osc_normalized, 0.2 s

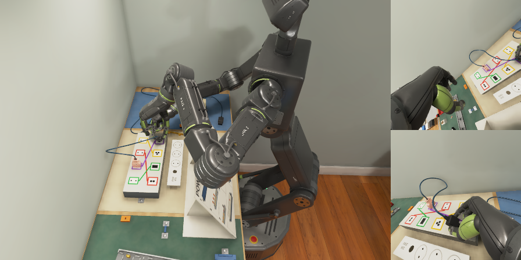R 459 186 877, -27 76 -59, 95 31 -3, 12, tips 15 28 124, 16 65 125, 6 45 62, -10 43 56, -22 42 51. L 348 378 1123, -16 18 -97, -94 -34 9, 29, tips 15 -16 124, 15 -77 125, 6 -44 74, -9 -40 66, -21 -39 59. Base. Camera -10 941 1768, 26 -67 -70, -93 -37 1

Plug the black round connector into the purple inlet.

[0.009, -0.025, 0.002, 0.000, 0.000, 0.000, 1.00, 0.000, 0.000, 0.000, 0.000, 0.000, 0.000, 0.000, 0.000, 0.000, 0.000, 0.000, 0.000, 0.000, 0.000, 0.000, 0.000, 0.000, 0.000, 0.000, 0.000, 0.000, 0.40, 0.000, 0.000, 0.000, 0.000, 0.000, 0.000, 0.000, 0.000, 0.000, 0.000, 0.000, 0.000, 0.000, 0.000, 0.000, 0.000, 0.000, 0.000]
